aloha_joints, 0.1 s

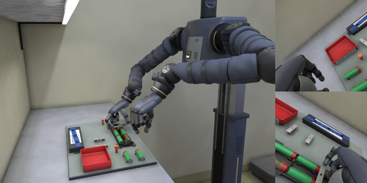R joints 43 40 -78 114 15 -69 83, 471 -101 39, 0 17 -98, 100 -1 0, 28, tips 16 18 107, 16 77 107, 7 44 65, -10 41 58, -22 41 53. L joints 64 67 -85 129 35 -67 73, 463 225 154, 0 0 -100, -100 1 0, 7, tips 15 -31 124, 16 -62 125, 6 -43 74, -10 -40 66, -21 -39 60. Torso joints 795. Base. Camera 716 955 477, -30 -92 -23, -95 31 -1
[1.121, 1.169, -1.477, 2.258, 0.615, -1.174, 1.270, 0.08, 0.015, -0.031, 0.124, 0.016, -0.062, 0.125, 0.006, -0.043, 0.074, -0.010, -0.040, 0.066, -0.021, -0.039, 0.060, 0.744, 0.697, -1.360, 1.986, 0.265, -1.203, 1.443, 0.29, 0.016, 0.018, 0.107, 0.016, 0.077, 0.107, 0.007, 0.044, 0.065, -0.010, 0.041, 0.058, -0.022, 0.041, 0.053, 0.795, 0.000, 0.000, 0.000]

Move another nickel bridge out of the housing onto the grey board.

[1.121, 1.169, -1.477, 2.258, 0.615, -1.173, 1.270, 0.08, 0.015, -0.030, 0.124, 0.015, -0.062, 0.126, 0.006, -0.043, 0.074, -0.010, -0.040, 0.066, -0.021, -0.040, 0.060, 0.760, 0.701, -1.348, 2.014, 0.288, -1.232, 1.435, 0.13, 0.016, 0.022, 0.106, 0.017, 0.072, 0.106, 0.007, 0.044, 0.065, -0.010, 0.042, 0.058, -0.021, 0.041, 0.052, 0.795, 0.000, 0.000, 0.000]
